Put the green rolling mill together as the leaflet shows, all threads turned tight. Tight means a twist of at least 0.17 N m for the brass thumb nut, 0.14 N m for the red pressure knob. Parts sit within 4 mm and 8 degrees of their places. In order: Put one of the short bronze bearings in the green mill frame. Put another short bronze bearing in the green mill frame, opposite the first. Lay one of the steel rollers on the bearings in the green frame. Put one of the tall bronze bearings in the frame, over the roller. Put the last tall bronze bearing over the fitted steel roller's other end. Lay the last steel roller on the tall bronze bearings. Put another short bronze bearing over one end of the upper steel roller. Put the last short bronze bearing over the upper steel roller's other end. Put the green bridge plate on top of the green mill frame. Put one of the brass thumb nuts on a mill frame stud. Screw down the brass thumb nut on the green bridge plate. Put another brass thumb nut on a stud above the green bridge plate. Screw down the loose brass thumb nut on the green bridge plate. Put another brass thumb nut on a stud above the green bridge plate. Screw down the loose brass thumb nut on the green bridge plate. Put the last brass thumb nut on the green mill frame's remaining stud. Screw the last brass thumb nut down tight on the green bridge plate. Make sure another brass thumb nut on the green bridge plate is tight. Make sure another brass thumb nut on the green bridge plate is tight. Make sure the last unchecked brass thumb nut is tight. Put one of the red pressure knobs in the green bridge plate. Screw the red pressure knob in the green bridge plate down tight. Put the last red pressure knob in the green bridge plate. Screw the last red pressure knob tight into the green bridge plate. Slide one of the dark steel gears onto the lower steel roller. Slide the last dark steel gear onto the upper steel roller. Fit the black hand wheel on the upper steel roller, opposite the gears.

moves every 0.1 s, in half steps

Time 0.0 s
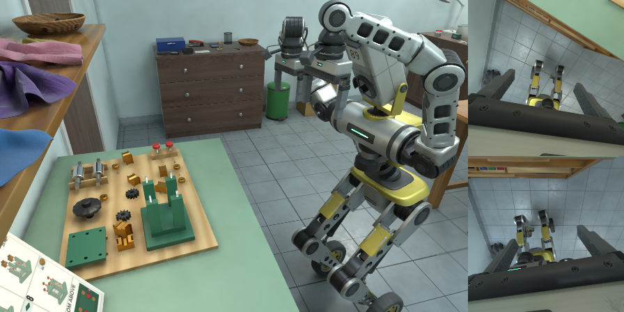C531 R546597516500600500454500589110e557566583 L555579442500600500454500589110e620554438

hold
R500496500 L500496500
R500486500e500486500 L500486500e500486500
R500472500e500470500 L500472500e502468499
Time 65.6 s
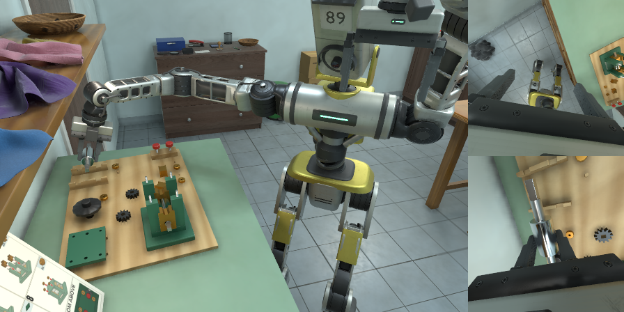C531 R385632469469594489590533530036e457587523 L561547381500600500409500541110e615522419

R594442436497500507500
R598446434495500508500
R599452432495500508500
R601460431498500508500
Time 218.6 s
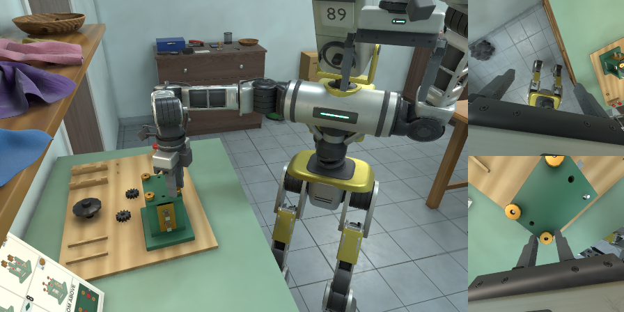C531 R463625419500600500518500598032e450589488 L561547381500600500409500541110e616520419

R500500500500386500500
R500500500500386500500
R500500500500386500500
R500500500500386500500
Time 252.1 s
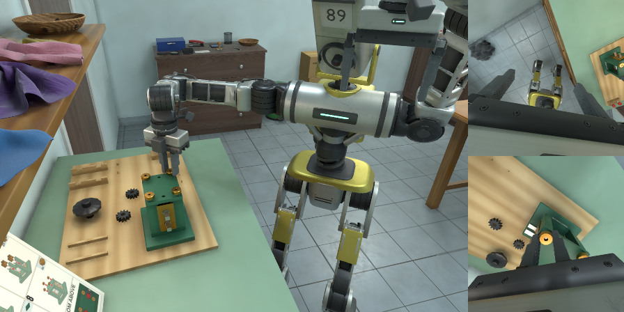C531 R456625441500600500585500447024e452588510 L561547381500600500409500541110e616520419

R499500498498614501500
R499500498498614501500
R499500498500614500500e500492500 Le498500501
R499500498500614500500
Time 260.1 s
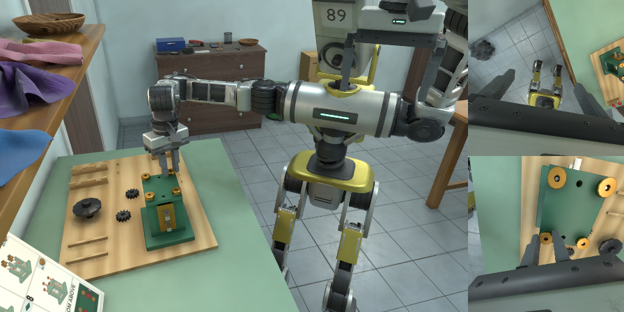C531 R456625440500600500423500436024e452588510 L561547381500600500409500541110e616520419

R500500500500518500500
R500500500500518500500
R500500500500522500500
R500500500500536500500
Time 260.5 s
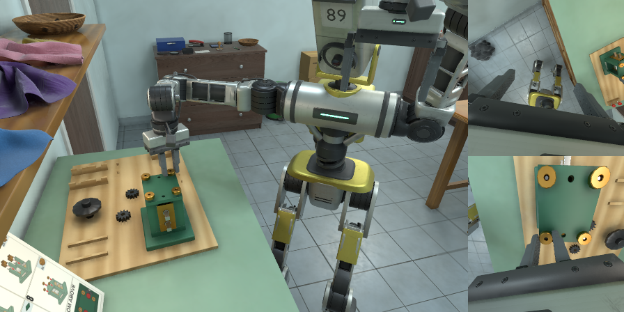C531 R456625440500600500413500450024e452588510 L561547381500600500409500541110e616520419

R500500500500544500500
R500500500500530500500
R500500500500512500500
hold
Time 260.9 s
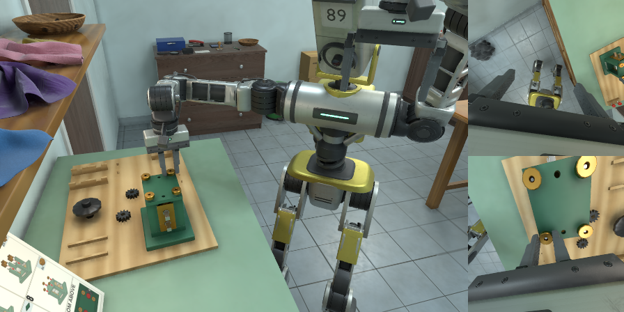C531 R456625440500600500406500466024e452588510 L561547381500600500409500541110e616520419

hold
R500500500500502500510
R500500500500502500508
hold
hold
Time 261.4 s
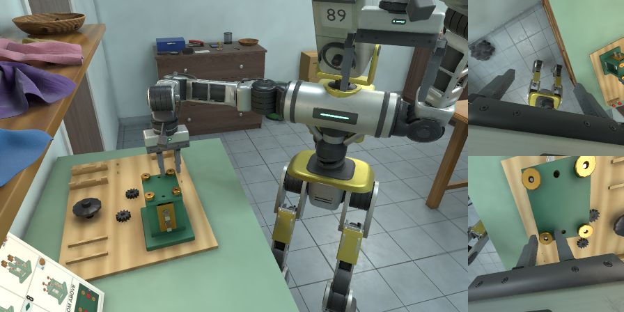C531 R456625440500600500406500467032e452588510 L561547381500600500409500541110e616520419

R500500500500484500500
R500500500500456500500
R500500500500438500500
R500500500500432500500
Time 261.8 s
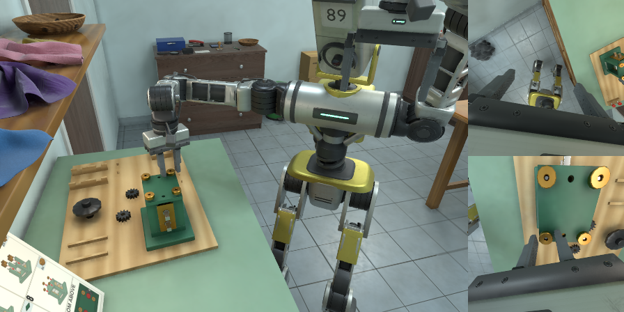C531 R456625440500600500419500442032e452589510 L561547381500600500409500541110e616520419

R500500500500448500500
R500500500500476500500
hold
hold
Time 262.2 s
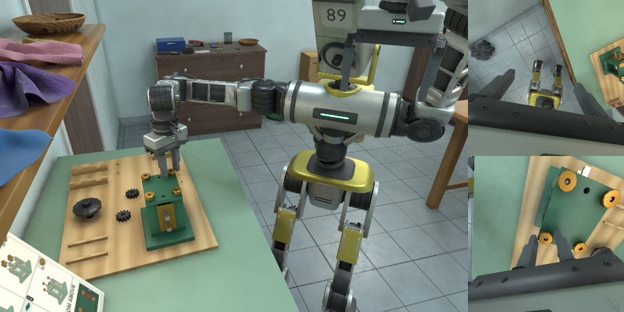C531 R456625440500600500435500424032e452589510 L561547381500600500409500541110e616520419

R500500500500500500468
hold
hold
hold
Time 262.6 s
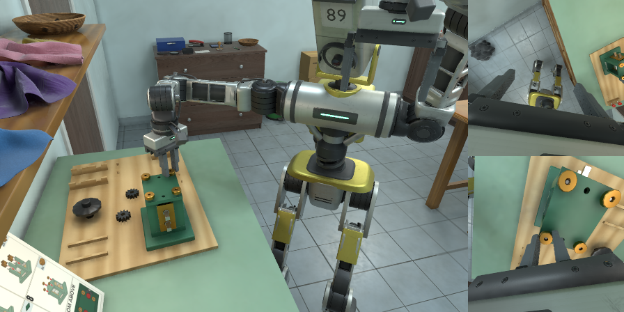C531 R456625440500600500435500424024e452589510 L561547381500600500409500541110e616520419

R500500500500508500500
R500500500500524500500
R500500500500536500500
R500500500500538500500
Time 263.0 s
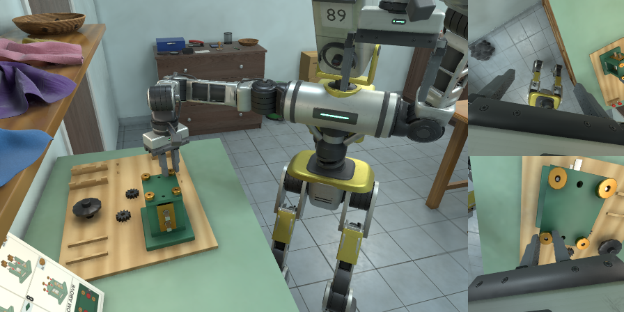C531 R456625440500600500422500437024e452589510 L561547381500600500409500541110e616520419

R500500500500530500500
R500500500500516500500
hold
hold
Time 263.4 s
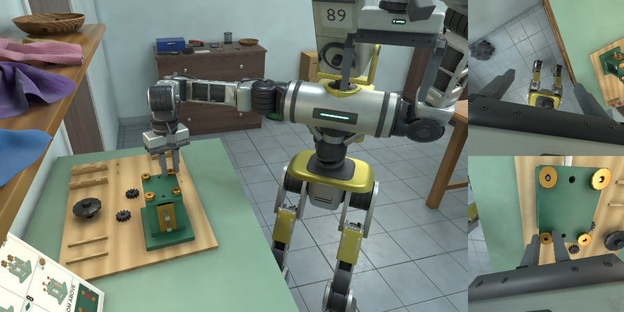C531 R456625440500600500416500445024e452589510 L561547381500600500409500541110e616520419

R500500500500500500510
R500500500500500500508
hold
hold
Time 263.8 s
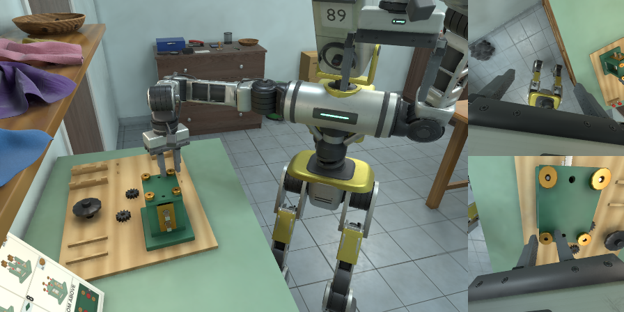C531 R456625440500600500416500445032e452589510 L561547381500600500409500541110e616520419

R500500500500494500500
R500494500500462500500
R500488500500426500500
R500488500500412500500
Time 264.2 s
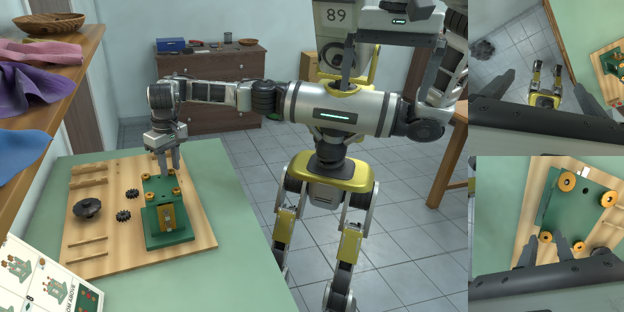C531 R456624440500600500442500418032e452589510 L561547381500600500409500541110e616520419

R500492500500416500482
R500496500500448500500
R500498500500482500500
hold
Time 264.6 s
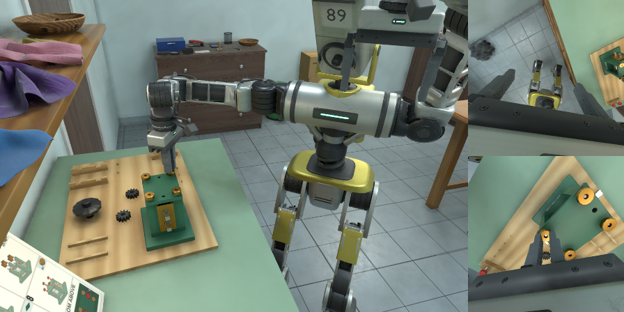C531 R456623440500600500471500404014e452589509 L561547381500600500409500541110e616520419

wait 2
R500504500
R500508500
R500512500
R500516500
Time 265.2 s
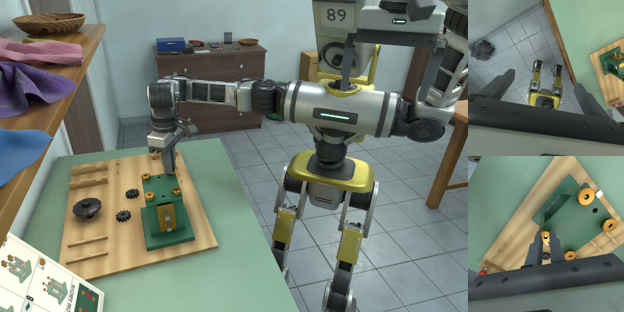C531 R456624440500600499471499404014e452589510 L562547381500600500409500541110e616520419

R500522500
R500528500
R500532500502510499500
R500536500502528499500
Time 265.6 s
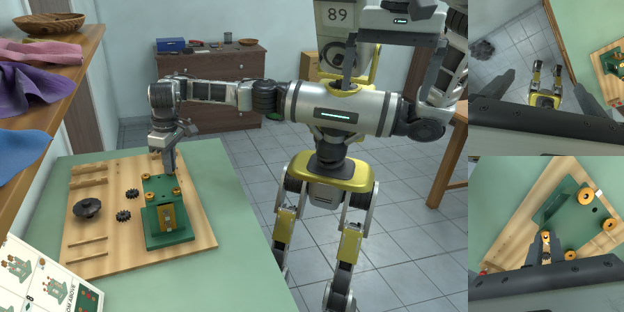C531 R456624440499600499470499405014e452589510 L562547381500600500409500541110e616520419

R500540500502542499500
R500540500502546499500
R502540499501546497500
R503542498501546497500
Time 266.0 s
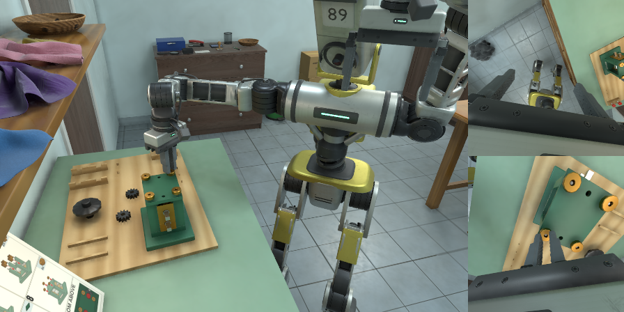C531 R455624441499600499443499418014e452589510 L562547382500600500409500541110e616520419

R504542495502534499500
R504540495502516499500
R505542492501506497500
hold
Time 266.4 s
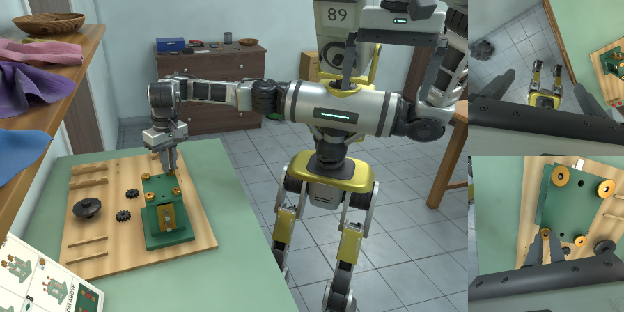C531 R455624441499600500428499430014e452589510 L562547382500600500409500541110e616520419

R505540492
R505540492502500496500
R505540492503500493500
hold
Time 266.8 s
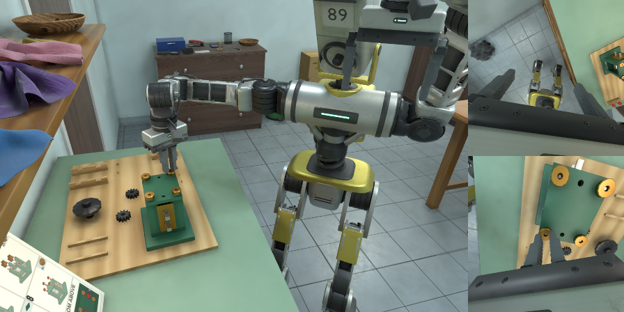C531 R455624441500600500428500431014e452589510 L562547382500600500409500541110e616520419

hold
R505542492502510496500
R505542492502528496500
R505540492504540495500
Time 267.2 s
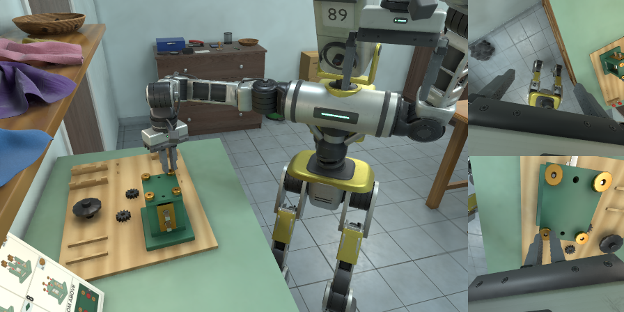C531 R455624441500600500419500441014e452589510 L562547382500600500409500541110e616520419

R505540492502546496500
R503540493502536496500
R502540496502518496500
hold
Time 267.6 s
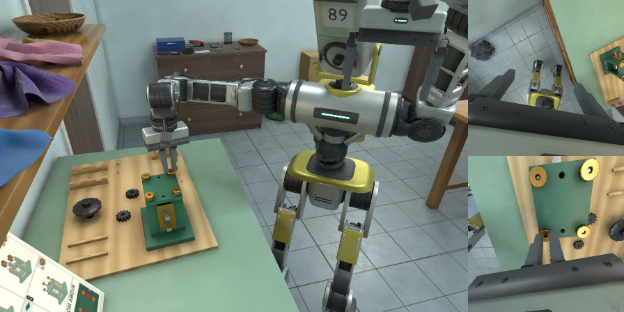C531 R455624441500600500409500458013e452589510 L562547382500600500409500541110e616520419

hold
R499506498
R501506495502498496500
R503504486501482497500
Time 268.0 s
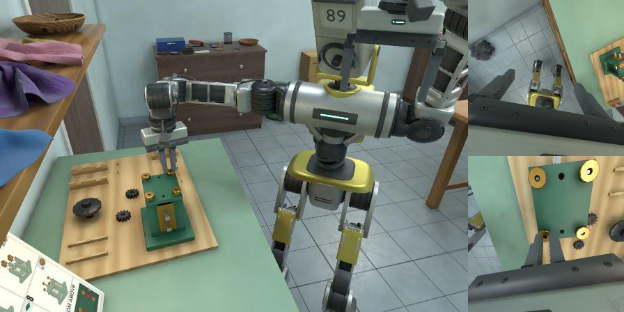C531 R455624440501600501410502457013e452589509 L561547381500600500409500541110e616520419

R510502478501462497500
R513502459499450498500
R518502445498444497500
R522500435498442497500
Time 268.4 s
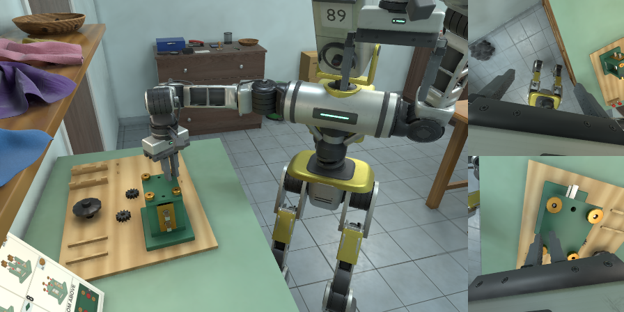C531 R459624431503600502434504425014e450591500 L561547381500600500409500541110e616520419

R522500435499442498500
R516502446497446499500
R513504459497450499500
R509508473499464498500
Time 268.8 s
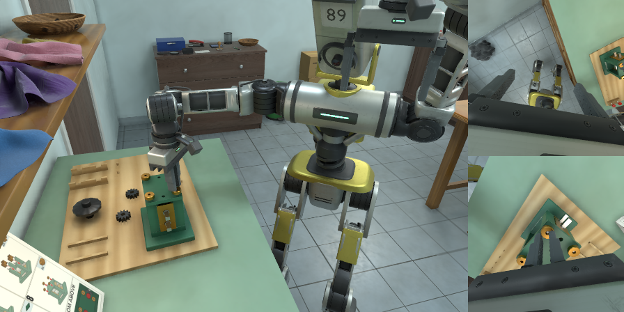C531 R462623420503600502468503405013e450592487 L561547381500600500409500541110e616520419

R507510484499476498500
hold
R504510495
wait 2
R503514498499500498500
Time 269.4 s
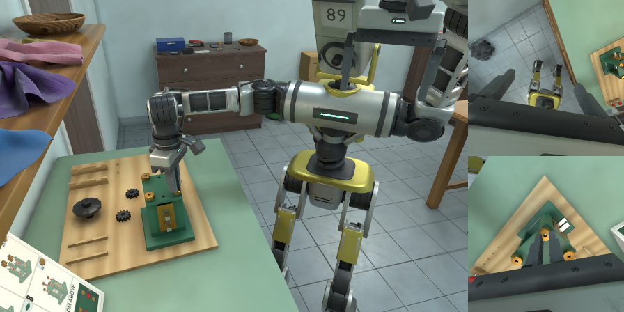C531 R462623419503600502476503403012e450593485 L561547382500600500409500541110e616520419

R503520498498500501500
R503524498498500501500
R503530498
R503536498
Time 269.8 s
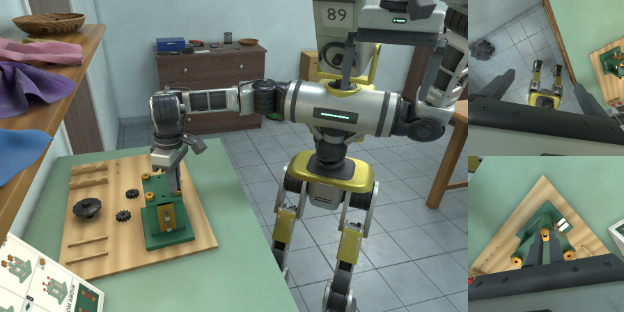C531 R462624419501600500476500403013e450593486 L562547382500600500409500541110e616520419

R504540500
R504540500503510498500
R504542500503528498500
R503542498503542498500
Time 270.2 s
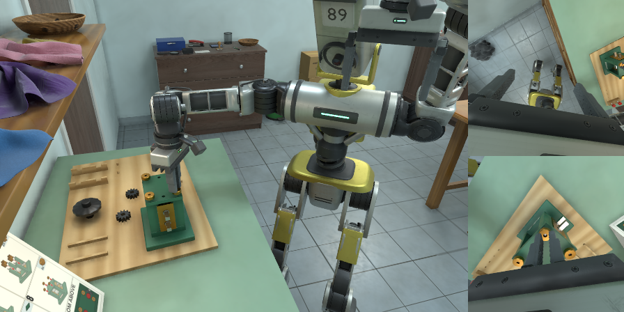C531 R462624419500600500471500404013e450593486 L562547382500600500409500541110e616520419

R502542499503546498500
R503544501503546498500
R504546500503546498500
R503548498502536496500
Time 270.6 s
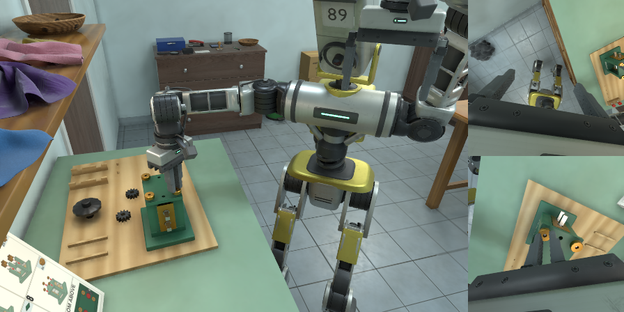C531 R462624419500600500439500421014e450593486 L562547382500600500409500541110e616520419

R503548498502520496500
hold
R503548498503504498500
hold
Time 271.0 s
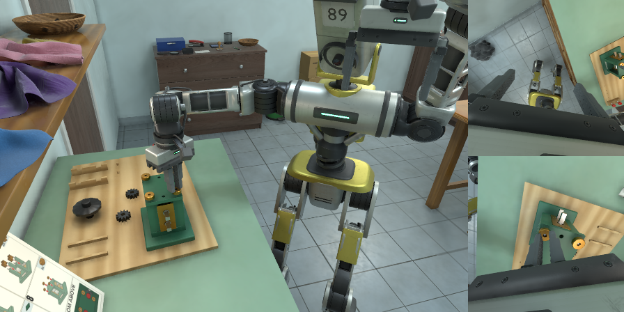C531 R462624419500600500433500426014e450593486 L562547382500600500409500541110e616520419

hold
R501498497e499486498
R502494496502500496500e500484496
R495492496499482498500e499492503
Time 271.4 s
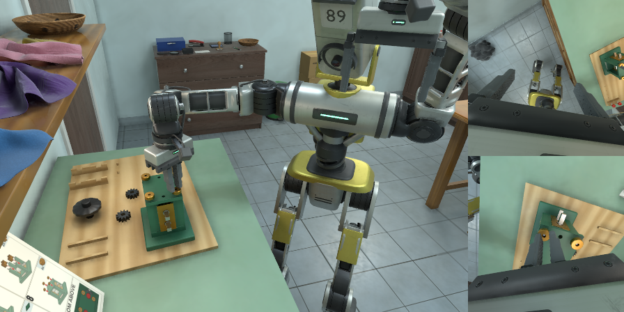C531 R462623418502600502434503425014e450591485 L561547381500600500409500541110e616521419

R486488499498464501500
R470490493498452501500
R459498487499444498500
R456502485499442498500e500492496
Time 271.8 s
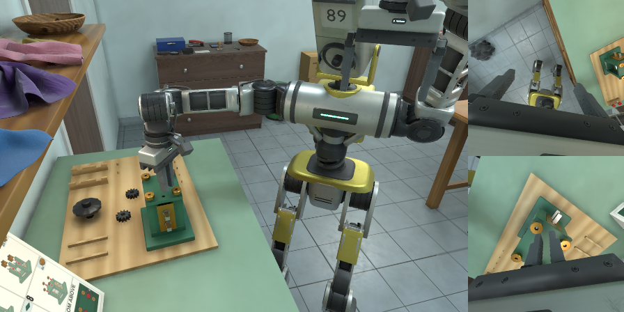C531 R456621417502600501463502407014e450591484 L561547381500600500409500541110e616520419

R454502486497442499500e499484494
R459504487498444501500
R468506489498450501500
R480510494500462500500
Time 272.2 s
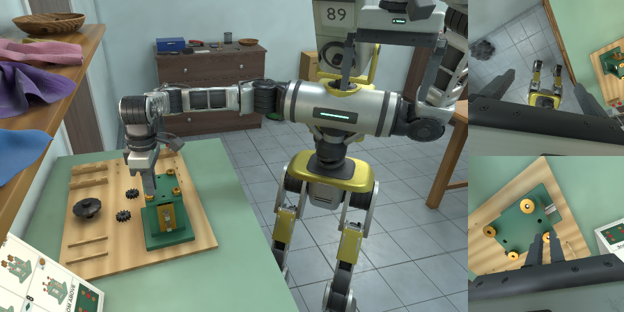C531 R447622414502600501504501400014e450589482 L561547381500600500409500541110e616520419

R489510497500476500500
R497506499
R500502500498498501500
hold
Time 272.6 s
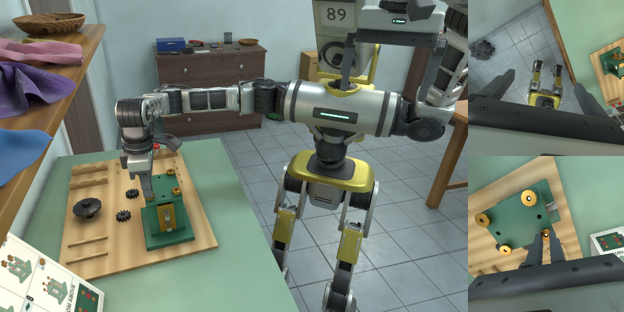C531 R446623414502600501515501401014e450589482 L561547381500600500409500541110e616520419

R500502500500500500500
hold
R502506499
R503512498500498500500
